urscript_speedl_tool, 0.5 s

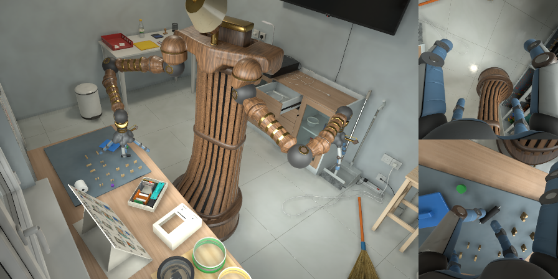R -461 1241 1400, -3 100 -1, 18 0 -98, 24, tips 0 -22 179, 145 0 158, 0 22 179, -144 0 159. L 749 1068 1276, 0 100 0, 23 0 -97, 195, tips 0 110 179, 110 0 179, 0 -110 179, -110 0 179. Base. Camera 1279, 4 62 79, 100 -6 0

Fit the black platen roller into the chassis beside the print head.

speedl(in_tool([-0.001, 0.000, 0.022, 0.00, 0.00, 0.00]), a=5) # right
rq_move(231) # right
set_thumb([0.000, 0.007, -0.001]) # right
set_index([0.000, 0.000, 0.000]) # right
set_middle([0.000, -0.011, -0.001]) # right
set_ring([0.001, 0.000, 0.000]) # right
speedl(in_tool([0.000, 0.000, 0.000, 0.00, 0.00, 0.00]), a=5) # left
rq_move(0) # left
set_thumb([0.000, 0.000, 0.000]) # left
set_index([0.000, 0.000, 0.000]) # left
set_middle([0.000, 0.000, 0.000]) # left
set_ring([0.000, 0.000, 0.000]) # left
set_base([0.000, 0.000, 0.000])
